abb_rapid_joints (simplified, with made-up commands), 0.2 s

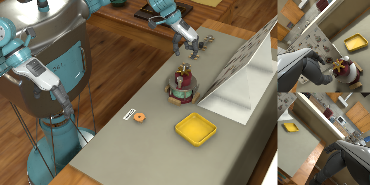R joints 140 69 -82 119 -85 98 -130, 433 -305 316, 0 0 -100, 100 0 0, 96, tips 15 -12 123, 21 106 124, 4 106 125. L joints 128 50 -102 112 73 -80 73, 553 230 180, -1 0 -100, -98 -18 0, 26, tips 15 -19 124, 16 -75 125, 6 -44 74. Torso joints 224. Base. Camera 993 -702 944, -42 60 -68, 83 55 -3
T_ROB_R: MoveAbsJ [140.2,69.1,-82.0,118.7,-84.9,98.2,-130.1], v10, fine, tool0;
T_ROB_R: g_MoveTo 96.0;
T_ROB_R: Set_thumb [15.1,-12.0,123.1];
T_ROB_R: Set_index [21.2,105.6,124.3];
T_ROB_R: Set_middle [4.0,106.3,125.3];
T_ROB_L: MoveAbsJ [127.6,50.2,-102.0,112.1,73.3,-80.0,73.1], v10, fine, tool0;
T_ROB_L: g_MoveTo 25.7;
T_ROB_L: Set_thumb [15.1,-18.5,124.3];
T_ROB_L: Set_index [15.6,-74.9,125.1];
T_ROB_L: Set_middle [6.0,-43.6,74.4];
Set_torso [223.7];
Set_base [0.0,0.0,0.0];

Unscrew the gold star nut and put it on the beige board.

T_ROB_R: MoveAbsJ [140.3,69.1,-81.9,118.7,-84.9,98.2,-130.0], v10, fine, tool0;
T_ROB_R: Set_thumb [15.0,-12.0,123.1];
T_ROB_L: MoveAbsJ [126.3,44.9,-101.2,110.8,72.5,-81.1,77.8], v200, fine, tool0;
T_ROB_L: g_MoveTo 26.4;
T_ROB_L: Set_thumb [15.2,-18.6,124.4];
T_ROB_L: Set_index [15.6,-74.8,125.2];
T_ROB_L: Set_middle [6.0,-43.2,74.4];
Set_base [-0.1,0.1,0.0];
